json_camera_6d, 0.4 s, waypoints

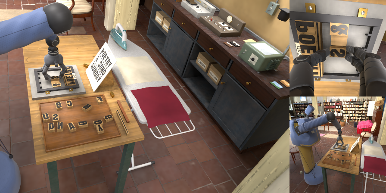R -585 -129 1535, -19 75 64, -90 13 -42, 46, tips 0 -35 176, 15 34 178, -15 34 178. Base. Camera 1917, 18 -74 -64
{"arm": {"position": [-0.585, -0.129, 1.535], "rotation": [0.402, 0.652, -0.643, -0.895, 0.133, -0.425], "gripper": 0.046, "thumb": [0.000, -0.035, 0.176], "index": [0.015, 0.034, 0.178], "middle": [-0.015, 0.034, 0.178]}, "base": [0.000, 0.000, 0.000]}

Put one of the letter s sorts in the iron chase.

{"arm": {"position": [-0.585, -0.122, 1.536], "rotation": [0.402, 0.652, -0.643, -0.896, 0.135, -0.424], "gripper": 0.031, "thumb": [0.000, -0.026, 0.174], "index": [0.015, 0.026, 0.176], "middle": [-0.015, 0.028, 0.176]}, "base": [0.000, 0.000, 0.000]}
